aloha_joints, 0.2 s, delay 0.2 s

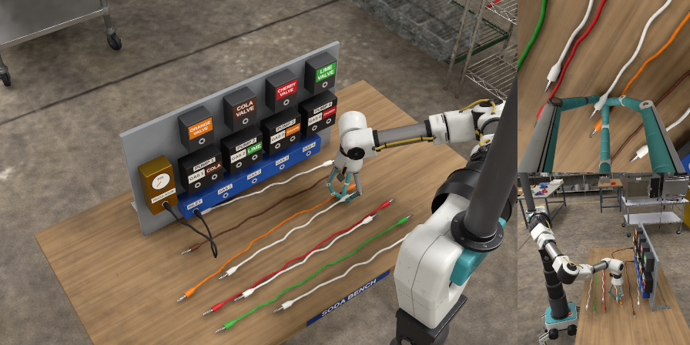R joints 39 61 -66 104 61 -74 51, 480 -374 14, 0 0 -100, 99 -16 0, 8, tips 0 -15 199, 5 7 197, -4 6 196. Torso joints 468. Base. Camera -214 737 1492, 47 -50 -73, -73 -68 -1
[0.674, 1.065, -1.156, 1.814, 1.068, -1.294, 0.891, 0.04, 0.000, -0.015, 0.199, 0.005, 0.007, 0.197, -0.004, 0.006, 0.196, 0.468, 0.000, 0.000, 0.000]

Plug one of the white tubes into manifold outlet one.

[0.713, 1.148, -1.225, 2.079, 0.958, -1.460, 0.959, 0.09, 0.000, 0.010, 0.189, -0.012, -0.015, 0.186, 0.009, -0.012, 0.187, 0.469, 0.000, 0.000, 0.000]
